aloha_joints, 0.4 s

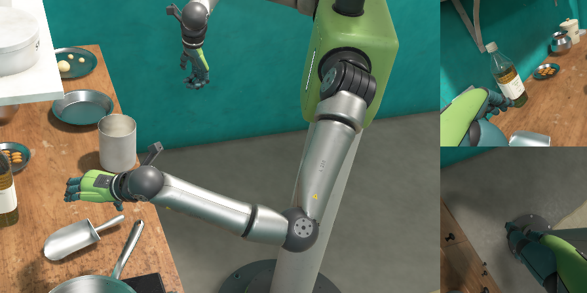R joints 84 29 -84 111 -95 97 37, 470 -49 216, 43 39 -81, -56 -59 -58, 0, tips 65 96 80, 23 80 105, 5 84 111, -13 78 106, -31 69 92. L joints 22 55 -7 89 79 -57 -7, 593 414 185, 17 -32 -93, -95 18 -23, 96, tips 15 10 124, 21 -102 125, 4 -103 125, -13 -104 122, -28 -102 103. Camera 323 1380 1179, 0 -77 -64, -99 -8 9
[0.377, 0.962, -0.117, 1.560, 1.370, -1.003, -0.129, 1.00, 0.015, 0.010, 0.124, 0.021, -0.102, 0.125, 0.004, -0.103, 0.125, -0.013, -0.104, 0.122, -0.028, -0.102, 0.103, 1.469, 0.499, -1.472, 1.930, -1.651, 1.690, 0.644, 0.00, 0.065, 0.096, 0.080, 0.023, 0.080, 0.105, 0.005, 0.084, 0.111, -0.013, 0.078, 0.106, -0.031, 0.069, 0.092]

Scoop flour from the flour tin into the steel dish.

[0.662, 0.814, -0.328, 1.200, 1.386, -1.111, -0.811, 1.00, 0.015, 0.010, 0.124, 0.021, -0.103, 0.125, 0.004, -0.103, 0.125, -0.013, -0.104, 0.122, -0.028, -0.102, 0.103, 1.335, 0.407, -1.382, 1.724, -1.461, 1.570, 0.859, 0.00, 0.065, 0.096, 0.080, 0.023, 0.081, 0.105, 0.005, 0.084, 0.111, -0.013, 0.078, 0.106, -0.031, 0.069, 0.092]
